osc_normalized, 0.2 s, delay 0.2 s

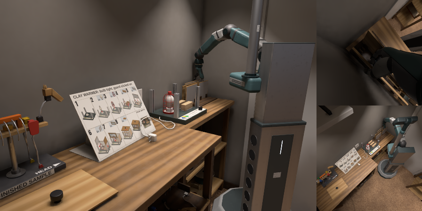R 687 235 131, 42 46 -78, -50 -60 -63, 7, tips 16 45 122, 23 66 96, 5 68 102. Base. Camera -1205 867 471, 95 -16 -27, -17 -99 0

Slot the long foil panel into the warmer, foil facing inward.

[0.000, 0.000, 0.000, 0.000, 0.000, 0.000, 1.00, 0.000, 0.000, 0.000, 0.000, 0.000, 0.000, 0.005, -0.006, 0.004, 0.000, 0.000, 0.000]
